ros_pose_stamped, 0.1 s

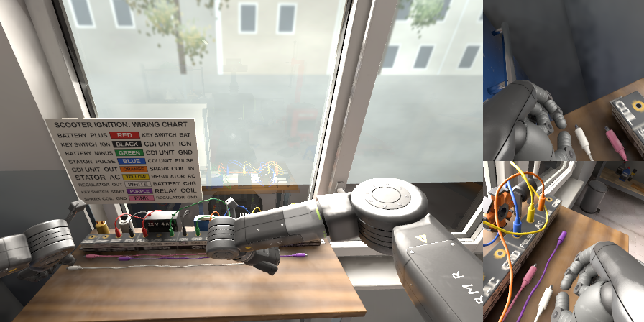R 499 -73 44, 34 2 -94, 4 -100 -1, 0, tips 18 37 106, 19 56 108, 7 44 74, -10 40 66, -21 39 60. L 498 488 46, 34 -1 -94, -4 -100 0, 0, tips 17 -37 106, 19 -57 108, 6 -43 74, -10 -40 66, -21 -39 59. Base. Camera 114 0 548, 90 -3 -43, -3 -100 0
right_pose: {position: {x: 0.4990, y: -0.0734, z: 0.0441}, orientation: {x: -0.985, y: -0.017, z: -0.173, w: 0.006}}
right_gripper: {position: 0.0000}
right_thumb: {thumb_x: 0.0178, thumb_y: 0.0374, thumb_z: 0.1064}
right_index: {index_x: 0.0190, index_y: 0.0564, index_z: 0.1076}
right_middle: {middle_x: 0.0066, middle_y: 0.0436, middle_z: 0.0739}
right_ring: {ring_x: -0.0098, ring_y: 0.0401, ring_z: 0.0661}
right_little: {little_x: -0.0213, little_y: 0.0394, little_z: 0.0596}
left_pose: {position: {x: 0.4976, y: 0.4883, z: 0.0460}, orientation: {x: 0.985, y: -0.019, z: 0.172, w: 0.002}}
left_gripper: {position: 0.0000}
left_thumb: {thumb_x: 0.0175, thumb_y: -0.0372, thumb_z: 0.1063}
left_index: {index_x: 0.0189, index_y: -0.0568, index_z: 0.1080}
left_middle: {middle_x: 0.0059, middle_y: -0.0434, middle_z: 0.0743}
left_ring: {ring_x: -0.0098, ring_y: -0.0405, ring_z: 0.0659}
left_little: {little_x: -0.0215, little_y: -0.0390, little_z: 0.0595}
base: {forward: 0.0000, left: 0.0000, turn_left: 0.000}

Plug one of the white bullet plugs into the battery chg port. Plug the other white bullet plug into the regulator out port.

right_pose: {position: {x: 0.5057, y: -0.0736, z: 0.0402}, orientation: {x: -0.985, y: -0.017, z: -0.173, w: 0.006}}
right_thumb: {thumb_x: 0.0178, thumb_y: 0.0375, thumb_z: 0.1065}
right_index: {index_x: 0.0189, index_y: 0.0561, index_z: 0.1074}
right_middle: {middle_x: 0.0065, middle_y: 0.0437, middle_z: 0.0733}
right_ring: {ring_x: -0.0099, ring_y: 0.0401, ring_z: 0.0661}
right_little: {little_x: -0.0208, little_y: 0.0393, little_z: 0.0595}
left_pose: {position: {x: 0.5033, y: 0.4881, z: 0.0415}, orientation: {x: 0.985, y: -0.019, z: 0.172, w: 0.002}}
left_thumb: {thumb_x: 0.0173, thumb_y: -0.0375, thumb_z: 0.1067}
left_index: {index_x: 0.0188, index_y: -0.0569, index_z: 0.1083}
left_middle: {middle_x: 0.0058, middle_y: -0.0434, middle_z: 0.0746}
left_ring: {ring_x: -0.0106, ring_y: -0.0406, ring_z: 0.0661}
left_little: {little_x: -0.0210, little_y: -0.0391, little_z: 0.0593}
base: {forward: 0.0000, left: 0.0001, turn_left: 0.000}
